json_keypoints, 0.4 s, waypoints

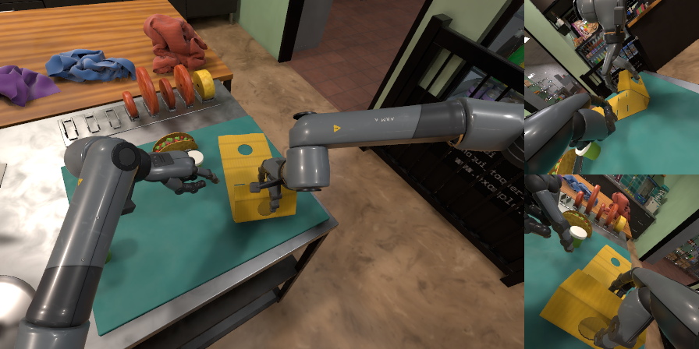R 560 -39 72, -6 1 -100, 99 -15 -6, 68, tips 17 4 123, 27 89 125, 6 89 125, -16 89 121. L 606 146 84, 5 -23 -97, -22 95 -24, 0, tips 36 -78 94, 29 -109 121, 6 -40 65, -13 -37 60. Base. Camera 218 181 636, 55 -30 -78, -33 -93 13
{"right": {"points": [567.4, -40.1, 191.4, 516.1, -32.0, 74.6, 603.4, -45.0, 68.8], "thumb": [16.8, 4.0, 123.4], "index": [27.4, 88.8, 124.8], "middle": [5.6, 89.0, 124.8], "ring": [-16.4, 89.1, 121.2]}, "left": {"points": [600.2, 173.4, 200.9, 604.2, 155.0, 82.0, 608.7, 136.1, 86.8], "thumb": [35.5, -77.7, 94.0], "index": [29.5, -109.3, 120.9], "middle": [5.6, -40.2, 64.8], "ring": [-13.0, -37.3, 59.9]}, "base": [0.0, 0.0, 0.000]}

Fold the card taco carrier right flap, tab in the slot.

{"right": {"points": [569.7, -41.0, 171.0, 515.7, -32.7, 55.4, 602.7, -45.6, 47.5], "thumb": [16.8, 3.9, 123.4], "index": [26.9, 89.0, 124.8], "middle": [5.6, 89.2, 124.8], "ring": [-16.6, 89.3, 121.2]}, "left": {"points": [597.9, 180.5, 201.7, 602.3, 159.8, 83.2, 606.7, 141.0, 88.4], "index": [29.9, -109.5, 120.8], "middle": [5.6, -40.2, 65.6], "ring": [-12.8, -37.4, 59.8]}}
